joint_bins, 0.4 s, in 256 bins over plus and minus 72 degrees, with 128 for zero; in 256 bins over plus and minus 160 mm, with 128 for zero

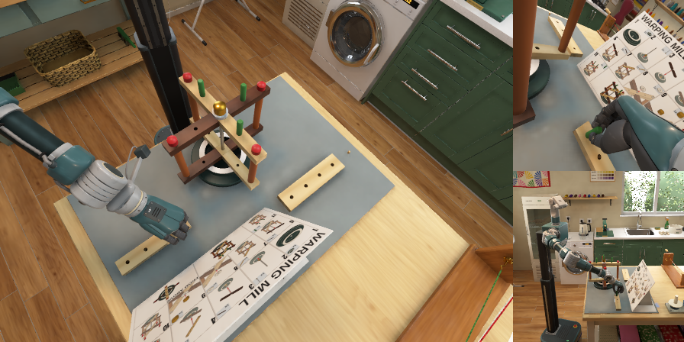R joints 75 36 -111 68 106 -21 -25, 636 -129 69, 1 1 -100, 71 71 2, 6, tips 16 35 125, 21 57 126, 4 55 126, -12 69 122, -28 71 109. Torso joints 899. Base. Camera 833 -50 726, -35 24 -91, 40 91 9

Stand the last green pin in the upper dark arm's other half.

129 129 127 130 127 128 130 0 128 134 126 128 126 127 128 128 127 128 128 128 128 128 128 128 128 128 128
